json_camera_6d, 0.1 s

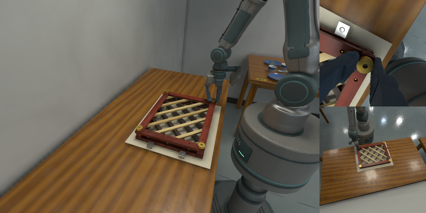R 307 -39 959, 8 84 53, 98 4 -20, 26. Base. Camera 576, 2 -83 -56
{"arm": {"position": [0.307, -0.039, 0.959], "rotation": [0.188, -0.538, 0.821, 0.979, 0.036, -0.201], "gripper": 0.026}, "base": [0.000, 0.000, 0.000]}

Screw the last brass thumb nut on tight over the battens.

{"arm": {"position": [0.304, -0.035, 0.954], "rotation": [0.634, -0.416, 0.652, 0.771, 0.280, -0.571], "gripper": 0.017}, "base": [0.000, 0.000, 0.000]}
